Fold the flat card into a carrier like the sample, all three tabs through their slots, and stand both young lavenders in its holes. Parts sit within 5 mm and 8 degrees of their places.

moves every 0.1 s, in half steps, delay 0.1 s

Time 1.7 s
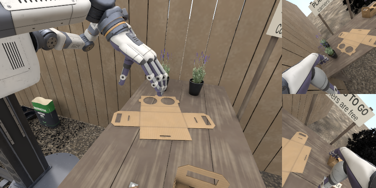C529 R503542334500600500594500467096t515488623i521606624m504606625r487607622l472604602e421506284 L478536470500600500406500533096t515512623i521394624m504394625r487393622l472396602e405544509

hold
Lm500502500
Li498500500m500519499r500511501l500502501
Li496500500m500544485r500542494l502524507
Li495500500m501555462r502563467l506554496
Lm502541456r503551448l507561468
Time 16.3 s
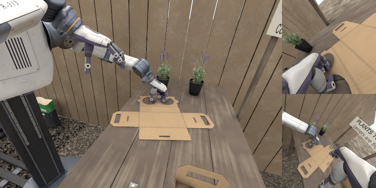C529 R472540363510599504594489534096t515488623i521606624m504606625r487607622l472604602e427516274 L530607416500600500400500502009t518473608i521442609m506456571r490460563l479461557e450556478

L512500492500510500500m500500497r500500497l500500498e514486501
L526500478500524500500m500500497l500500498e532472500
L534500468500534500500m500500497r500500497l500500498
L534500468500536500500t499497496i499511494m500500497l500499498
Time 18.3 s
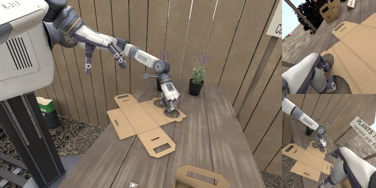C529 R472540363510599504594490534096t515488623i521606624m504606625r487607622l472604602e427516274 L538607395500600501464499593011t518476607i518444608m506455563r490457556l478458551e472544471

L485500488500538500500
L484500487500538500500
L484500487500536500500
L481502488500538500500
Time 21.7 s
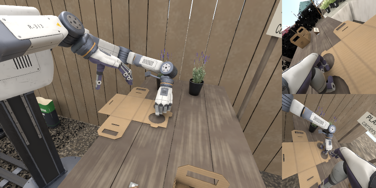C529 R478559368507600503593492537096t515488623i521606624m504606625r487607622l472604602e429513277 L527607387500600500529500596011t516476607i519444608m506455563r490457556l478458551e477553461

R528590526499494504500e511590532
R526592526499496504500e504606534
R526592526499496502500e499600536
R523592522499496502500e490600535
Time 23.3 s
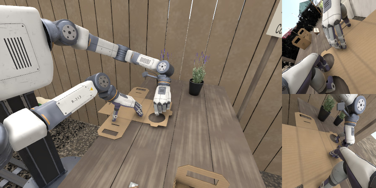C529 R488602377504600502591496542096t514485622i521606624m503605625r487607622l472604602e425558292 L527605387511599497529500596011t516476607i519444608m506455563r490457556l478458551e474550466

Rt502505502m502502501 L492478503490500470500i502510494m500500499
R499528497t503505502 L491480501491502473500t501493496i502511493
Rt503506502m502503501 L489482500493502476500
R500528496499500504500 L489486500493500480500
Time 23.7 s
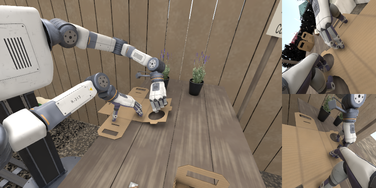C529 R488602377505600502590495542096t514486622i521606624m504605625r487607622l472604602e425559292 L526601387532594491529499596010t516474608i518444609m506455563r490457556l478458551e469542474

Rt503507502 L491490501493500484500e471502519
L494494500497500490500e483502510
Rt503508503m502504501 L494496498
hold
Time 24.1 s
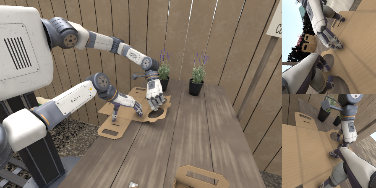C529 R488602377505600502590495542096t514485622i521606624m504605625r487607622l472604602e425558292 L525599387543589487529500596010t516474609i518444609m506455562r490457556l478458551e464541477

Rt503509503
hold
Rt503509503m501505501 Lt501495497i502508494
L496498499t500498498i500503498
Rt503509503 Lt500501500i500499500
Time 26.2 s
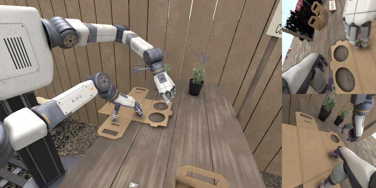C529 R488602377503600501590496543096t515486622i521606624m504609624r487607622l472604602e425558293 L535591394528594519474488596024t516480607i516426608m506456574r490460566l478461559e474522474

Rt505513504m500489503 L528504511504464512500
Rm500489502 L528506511502464512500
Rt505514504 L528506511502464512500
Rm500488502 L525514512502466512500
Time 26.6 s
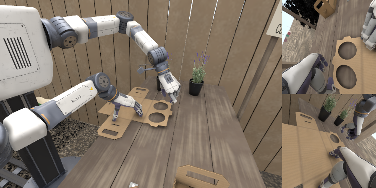C529 R488602377504600501590496543096t515487623i521606624m504609625r487607622l472604602e425558292 L540592397512595527449483584024t516480607i516426608m506456574r490460566l478461559e482506466

L522538509502474507500
Rm500487502 L516564504500486504500
L506566502
Rt504514504m499487502 L497550503
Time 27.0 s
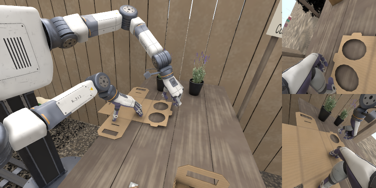C529 R488602377504600501590496543096t515487623i521606624m504608625r487607622l472604602e425558292 L542598398503596529438479575024t516480607i516426608m506456574r490460566l478461559e487503459

Rt504515504 L484528509
L474510511
L477488510
Rm500487502 L484474507i500503500
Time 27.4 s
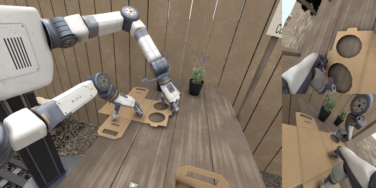C529 R488602377504600501590496543096t515487623i521606624m504607625r487607622l472604602e425558292 L539605399503596529437479575025t516480607i516424608m506456574r490460566l478461559e487505460

Rt505516504 L480458507i501506499e462534547
Rm499491502 L475450509i501508498e447566563
L466450510498500499500e430620567
Rt505517504m498494502 L461456512494502498500i501509497e422650555
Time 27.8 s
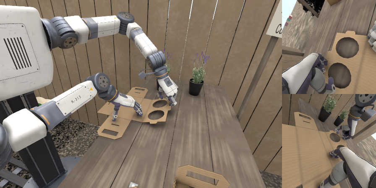C529 R488602377504600502590495543096t515486622i521606624m505602625r487607622l472604602e425558292 L536596401504596529437480575026t516480607i516421609m506456574r490460566l478461559e479512469

Rm498495502 L454462512491502496500i502510497
Rt505518505m498497502 L448470518491502494500i502511497
Rm498498502 L440480521491502494500
Rt505518505m498499502 L435490524491502494500i501510498
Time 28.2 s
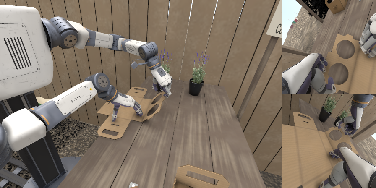C529 R488602377505600502590495544096t515486622i521606624m505602626r487607622l472604602e425558292 L528586403508597523435488575025t516480607i516424607m506456574r490460566l478461559e463540478

Rm498499501 L438504525491502494500i501509499
Rt506517504m498499501 L450514523490502494500i501506501
Rm497500501 L483496510491502494500
Rm497501501 L516480498i500501501
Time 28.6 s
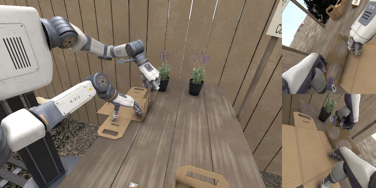C529 R487602377505600502590495544096t514488623i521606624m505603626r487607622l472604602e425558292 L516584407515598515435498576021t516480607i517432606m506456574r490460566l478461559e444556481

R506522496 L531462493i499500501
R506514496m498502500 L524452493i499498501
R506506496t506515503m498502500 L512462496i499497501
R503496497 Li499496500
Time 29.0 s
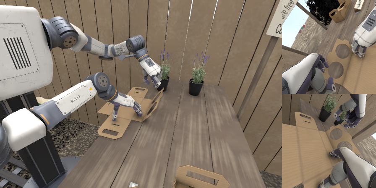C529 R487602377503600501590497543096t517491624i521606624m503605626r487607622l472604602e425558292 L519575406516598513436500577021t516480607i517431608m506456574r490460566l478461559e450553480

R503478499t503511502 L502498501
R502460501t501505501m501501499 L502500501i500498500
R499444502t497491499m502501499
R497438501t495487497 Li500499500
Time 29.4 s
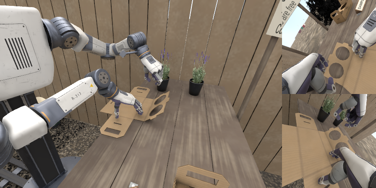C529 R488598377503600501591497542088t520503626i521606624m502606626r487607622l472604602e426556292 L520574406515598513436500577023t516480607i517428608m506456574r490460566l478461559e450552480

R500438500t496487497e520448488
R500436500t497493498e524432488
R500438500e522424487
R500438500t499499500e519428490
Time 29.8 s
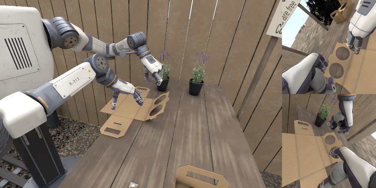C529 R488585377504600501591496542096t516489623i521606624m504607625r487607622l472604602e429546290 L520574406515598513436500577023t516480607i517427608m506456574r490460566l478461559e450552480

R500458500
hold
hold
hold
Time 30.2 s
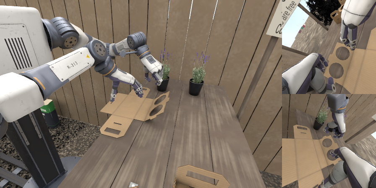C529 R488576377503600501591496542096t515488623i521606624m504607625r487607622l472604602e432537289 L520574406515598513436500577023t516480607i517427608m506456574r490460566l478461559e450553480

R500500500
hold
Lt500501502i500498504m500500503
Lt501507511i500489513m499497518r500502510l500500502
Lt503519516i501477516m498484538r498493535l501502521
Lt499528514i503476512m498452546r496463553l498483544
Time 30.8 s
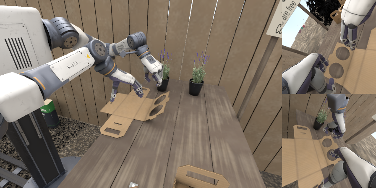C529 R488576377503600501591496542096t515488623i521606624m504607625r487607622l472604602e432537289 L520574406516598513436500577032t517484614i516419618m506456586r490461572l479461561e450553480

Lt499523506i505481504m499442532r496437543l492448544
Lt498514500m500455512r498449521l492435521
Lt498506499i502497499m500478500r502471503l495456500
Lm500493499r501486498l501484494
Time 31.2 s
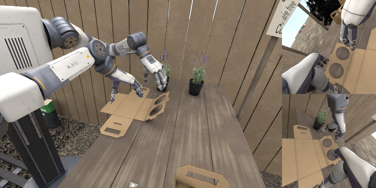C529 R488576377503600501591496542096t515488623i521606624m504607625r487607622l472604602e432537289 L520574406515598513436500577096t516511623i521397625m504396626r487402624l471402606e450553480

Ll501493496
Rt509505502i500504498m500501500 Li500497499
Rt540530500i501512494m500511498r500505499l500501500 Ll499494497
Rt559560485i504528483m500527493r498515494l497504497
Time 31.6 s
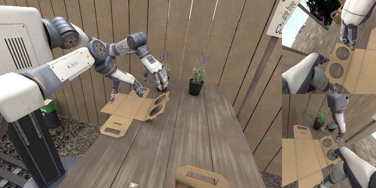C529 R488576377503600501591496542096t520490624i521606624m504607625r487607622l472604602e432537289 L520574406516598513436500577096t515512623i521396625m504394625r487393622l473398603e450553480

Rt548584464i505535474m500534486r497523488l493511491
Rt506587453i505529476m500528485r496526484l490517485
Rt484559465i502514487m500516488r497517488l491514487
Rt484525485i501505494m501509492r498514488l494510490
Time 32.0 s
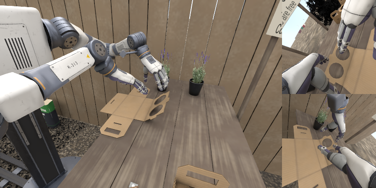C529 R488576377503600501591496542041t576586583i526641600m504644611r484634608l465615594e432537289 L520574406515598513436500577096t515512623i521395624m504394625r487393622l472396602e450553480

Rt490506499i501498501m501501499l497503496
Rt493497507i501489510m500466518r500489508l499500499
Rt488489514i502483515m500411509r504435520l504468516
Rt481483515i502472519m501397464r507399489l513430503
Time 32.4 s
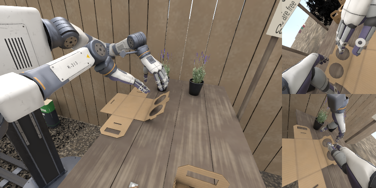C529 R488576377503600501591496542019t558598581i527636604m504628620r483634607l461617592e432537289 L520575406515598513436500577096t515512623i521395624m504394625r487393622l472396602e450553480

Rt478483511m501432442r506416447l516423469
Rt483490504m501478454r504460443l509453450
Ri500495503l505488462
Rt498497500m500500493l503500488
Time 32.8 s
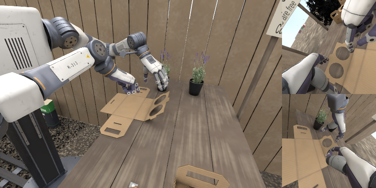C529 R488576377503600501591496542000t533580594i529611620m505539569r490537563l477537559e432537289 L520575406515598513436500577096t515512623i521395624m504394625r487393622l472396602e450553480

Rr500501495l501501496
B495499507
Rr500500498l500500498 B483495522
Rt499500500l500500499 B469490540
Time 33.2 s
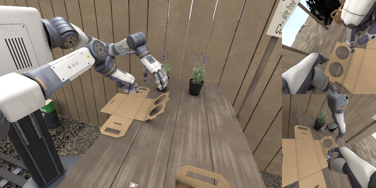C529 R486576380503600502589497545000t533578594i529610622m505540564r490538559l478537555e431537292 L517575411515598514434499575096t515512623i521395624m504394625r487393622l472396602e444552483

B459488553
B454489558
L497500501501500498500 B455492556
B463495546
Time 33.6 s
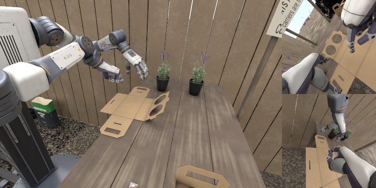C529 R466576404503600502582496557000t532578595i529610622m505540564r490537559l478537555e427537305 L492574438513598516423500564096t515512623i521395624m504394625r487393622l472396602e416553496

B477497531
B491499513
hold
hold
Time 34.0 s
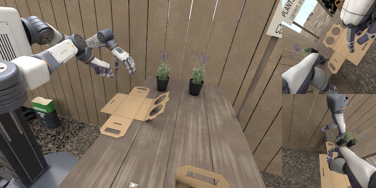C529 R455576415503600502577496564000t532578595i529610622m505540564r490537559l478537555e424537316 L478574452513598517419501558096t515512623i521395624m504394625r487393622l472396602e393553506

hold
hold
hold
hold
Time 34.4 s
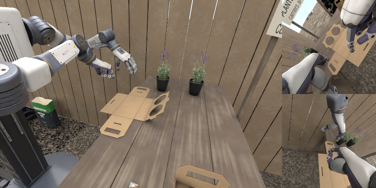C529 R456576415503600502577496563000t532578595i529610622m505540564r490537559l478537555e424537315 L480575451512598517419500558096t515512623i521395624m504394625r487393622l472396602e394553505

L503500499
hold
hold
R504502495500498500500 L497500497498502499500t500497501i500501501m500501500r500501500l500501500
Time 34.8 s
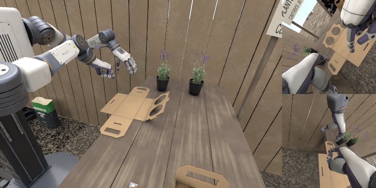C529 R456576415503600502577496563000t532578595i529610622m505540564r490537559l478537555e424537316 L480575451512598517419500558096t515512623i521395624m504394625r487393622l472396602e394553505

R524510471496490505500 L489504478490510494500t500483502i500512501m500512500r500512500l500509505
R549522442493482508500 L480510458481518488500t500484501i500512501l500508504
R561526427490478509500 L474514447475522486500t500488500i500513500m500512500r500511500
R562526426489476511500 L472514446475524488500i500501500r500506500l501507503
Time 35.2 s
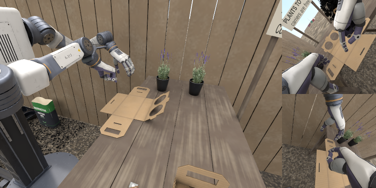C529 R462579407499600498571502570000t532578595i529610622m505540564r490537559l478537555e423537311 L477576445519598507424510565077t515497625i521406626m504405625r487404622l472404607e390557504

R560524429489476511500r500501500 L473514448475524488500t500496500i500504500r500508500l500506502
R561528427490476509500e498492482 L475514449472524489500t500497500i500504500m500504500r500504500
R561528427488476508500e502478490 L475512449471524491500i500504500m500505500r500504500
R562528426488476508500e503480499 L476514447473524492500t500497500i500501500m500501500
